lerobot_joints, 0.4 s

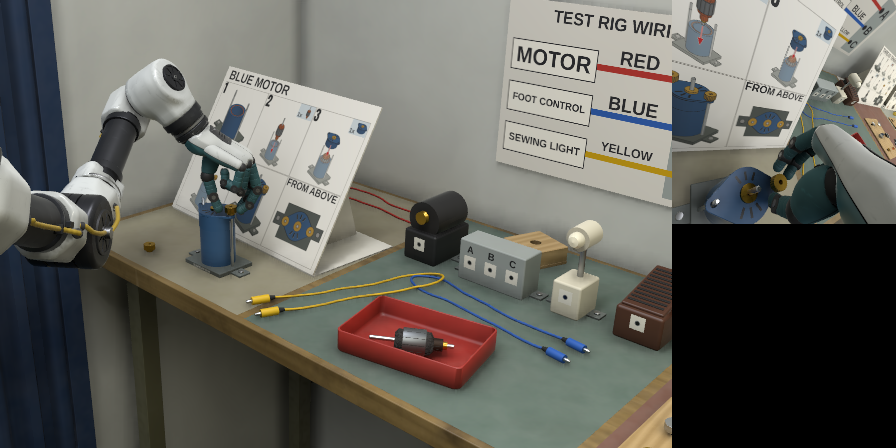R joints 58 -1 57 -38 -102 69, 625 -325 979, 0 1 -100, 18 -98 -1, 22, tips 13 28 125, 24 64 125, 6 64 126, -10 41 58, -22 41 51. Torso joints 329. Base. Camera -664 -590 1477, 92 7 -38, 8 -100 2
{"j1.pos": 58.0, "j2.pos": -0.8, "j3.pos": 57.2, "j4.pos": -37.6, "j5.pos": -102.1, "j6.pos": 68.8, "grip.pos": 22, "thumb_x.pos": 13.3, "thumb_y.pos": 27.5, "thumb_z.pos": 124.8, "index_x.pos": 23.7, "index_y.pos": 64.2, "index_z.pos": 125.1, "middle_x.pos": 5.6, "middle_y.pos": 63.9, "middle_z.pos": 125.5, "ring_x.pos": -9.8, "ring_y.pos": 40.8, "ring_z.pos": 58.0, "little_x.pos": -21.8, "little_y.pos": 40.8, "little_z.pos": 51.4, "t1.pos": 329.1, "forward.pos": 0.0, "left.pos": 0.0, "turn_left.pos": 0.0}

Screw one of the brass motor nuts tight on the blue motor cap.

{"j1.pos": 47.0, "j2.pos": 7.5, "j3.pos": 82.9, "j4.pos": -7.5, "j5.pos": -92.4, "j6.pos": 19.0, "grip.pos": 23, "thumb_x.pos": 14.7, "thumb_y.pos": 27.9, "thumb_z.pos": 124.7, "index_x.pos": 23.7, "index_y.pos": 65.3, "index_z.pos": 126.1, "middle_x.pos": 6.6, "middle_y.pos": 65.2, "middle_z.pos": 125.5, "ring_x.pos": -9.8, "ring_y.pos": 40.8, "ring_z.pos": 62.0, "little_x.pos": -21.7, "little_y.pos": 39.4, "little_z.pos": 55.8, "t1.pos": 329.1, "forward.pos": 0.0, "left.pos": -0.1, "turn_left.pos": 0.0}
